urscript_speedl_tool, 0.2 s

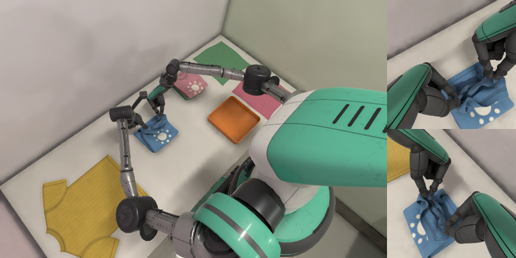R -66 887 538, 25 81 -53, -94 33 8, 0, tips 14 40 125, 17 52 126, 6 45 63, -10 43 56, -22 42 51. L -130 890 470, 52 85 -10, 57 -43 -70, 0, tips 16 -37 125, 17 -51 126, 7 -45 63, -10 -43 56, -22 -42 51. Base. Camera 992, 9 88 46, 100 -10 0

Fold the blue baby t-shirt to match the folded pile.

speedl(in_tool([-0.060, 0.063, 0.035, 0.02, 0.02, -0.01]), a=5) # right
rq_move(255) # right
set_thumb([0.000, 0.000, 0.000]) # right
set_index([0.000, 0.000, 0.000]) # right
set_middle([0.000, 0.000, 0.000]) # right
set_ring([0.000, 0.000, 0.000]) # right
set_little([0.000, 0.000, 0.000]) # right
speedl(in_tool([-0.020, -0.080, 0.041, -0.01, -0.02, -0.01]), a=5) # left
rq_move(255) # left
set_thumb([0.000, 0.000, 0.000]) # left
set_index([0.000, 0.000, 0.000]) # left
set_middle([0.000, 0.000, 0.000]) # left
set_ring([0.000, 0.000, 0.000]) # left
set_little([0.000, 0.000, 0.000]) # left
set_base([0.000, 0.000, 0.00])
